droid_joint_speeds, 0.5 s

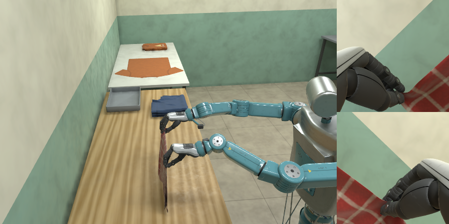R joints 102 18 -71 56 30 -49 50, 822 -159 301, 59 0 -81, 81 -1 59, 0, tips 15 40 126, 21 53 126, 4 51 126. L joints 102 9 -69 49 25 -50 51, 824 96 298, 59 0 -81, -81 1 -59, 0, tips 14 -40 124, 22 -52 126, 4 -52 126. Torso joints 217. Base. Camera 890 1010 1018, -7 -88 -46, -100 9 -2

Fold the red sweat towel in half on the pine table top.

[0.00, 0.00, 0.00, 0.00, 0.00, 0.00, 0.00, 1.00, 0.000, 0.000, 0.000, 0.000, 0.000, 0.000, 0.000, 0.000, 0.000, 0.00, 0.00, 0.00, 0.00, 0.00, 0.00, 0.00, 1.00, 0.000, 0.000, 0.000, 0.000, 0.000, 0.000, 0.000, 0.000, 0.000, 0.000, 0.000, 0.000, 0.000]
